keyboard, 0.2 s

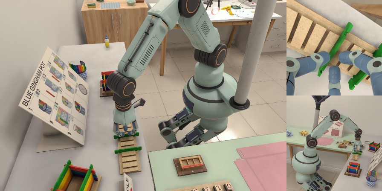R -69 620 479, 0 100 0, 17 0 -99, 16, tips 0 -16 146, 14 8 146, -13 8 147. Base. Camera 674, 0 66 75, 100 -1 0

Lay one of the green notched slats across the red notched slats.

> f10 x1
